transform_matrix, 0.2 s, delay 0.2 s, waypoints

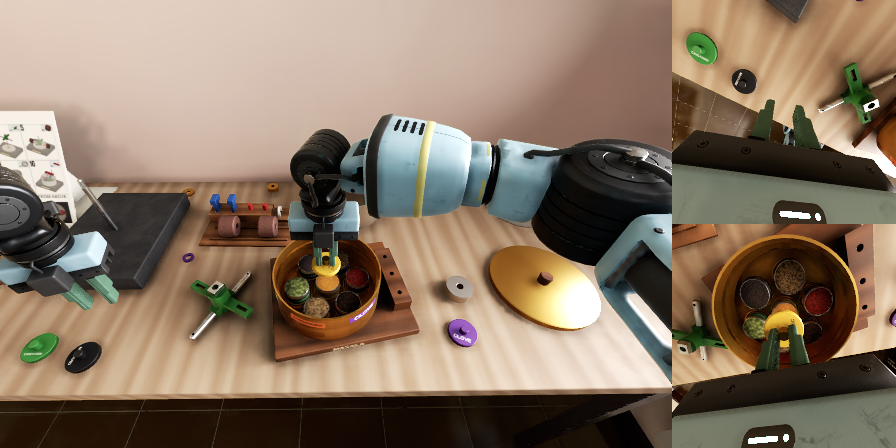R 510 19 133, -1 0 -100, 0 -100 0, 14. L 424 394 135, 0 0 -100, 31 -95 0, 27. Base. Head 0 44. Camera 167 0 554, 72 0 -69, 0 -100 0
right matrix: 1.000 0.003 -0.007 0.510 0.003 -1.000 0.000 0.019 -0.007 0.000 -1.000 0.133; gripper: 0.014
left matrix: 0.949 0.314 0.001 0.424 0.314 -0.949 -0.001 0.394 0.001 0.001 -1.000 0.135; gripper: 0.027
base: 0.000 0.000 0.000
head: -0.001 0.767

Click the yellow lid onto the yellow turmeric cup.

right matrix: 1.000 -0.008 0.001 0.510 -0.008 -1.000 -0.007 0.019 0.001 0.007 -1.000 0.133; gripper: 0.007
left matrix: 0.967 0.256 0.001 0.416 0.256 -0.967 -0.001 0.498 0.001 0.001 -1.000 0.136
base: 0.001 0.000 0.000
head: 0.014 0.766
